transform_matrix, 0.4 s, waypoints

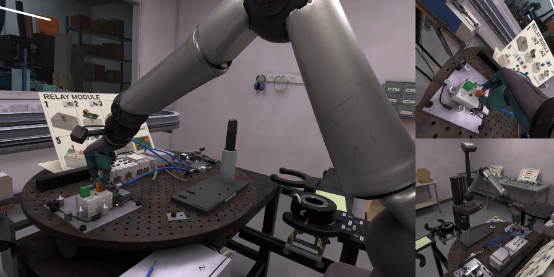R 673 -110 976, 2 -14 -99, 98 -22 5, 1, tips 16 36 124, 16 59 125, 7 45 62, -10 43 56, -22 42 51. Base. Camera 224 356 1237, 34 -92 -21, -93 -36 9
matrix: 0.220 0.975 0.023 0.673 0.967 -0.215 -0.138 -0.110 -0.129 0.053 -0.990 0.976; gripper: 0.001; thumb: 0.016 0.036 0.124; index: 0.016 0.059 0.125; middle: 0.007 0.045 0.062; ring: -0.010 0.043 0.056; little: -0.022 0.042 0.051
base: 0.000 0.000 0.000

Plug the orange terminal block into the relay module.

matrix: 0.220 0.975 0.025 0.672 0.967 -0.215 -0.138 -0.109 -0.129 0.054 -0.990 0.978; gripper: 0.000; thumb: 0.016 0.041 0.122; index: 0.017 0.053 0.124; ring: -0.010 0.042 0.057; little: -0.021 0.042 0.052
